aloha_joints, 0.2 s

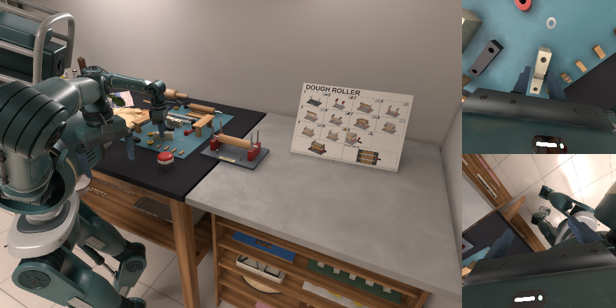R joints 152 40 -104 140 -38 77 -36, 199 -120 1133, 0 -1 -100, -84 -54 1, 110. L joints 116 91 -121 122 -93 86 20, 332 402 945, 0 0 -100, -20 -98 0, 34. Torso joints 404. Base. Camera 365 -841 1573, 19 83 -52, 97 -22 0
[2.021, 1.589, -2.105, 2.129, -1.628, 1.502, 0.345, 0.31, 2.653, 0.698, -1.819, 2.442, -0.656, 1.336, -0.621, 1.00, 0.404, 0.000, 0.000, 0.000]

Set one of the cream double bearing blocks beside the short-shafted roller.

[2.010, 1.589, -2.111, 2.128, -1.636, 1.487, 0.345, 0.31, 2.653, 0.698, -1.819, 2.442, -0.656, 1.336, -0.621, 1.00, 0.404, 0.000, 0.000, 0.000]
